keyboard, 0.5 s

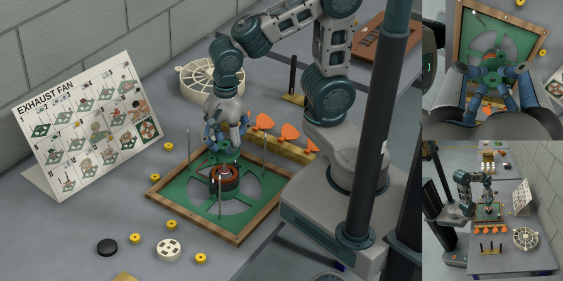R 31 1062 1313, 0 100 0, -43 0 90, 34, tips 0 -26 156, 27 0 157, 0 27 156, -27 0 157. Base. Camera 2024, 0 63 78, 100 0 0

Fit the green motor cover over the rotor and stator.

> a1 f46 w1 q2 x15
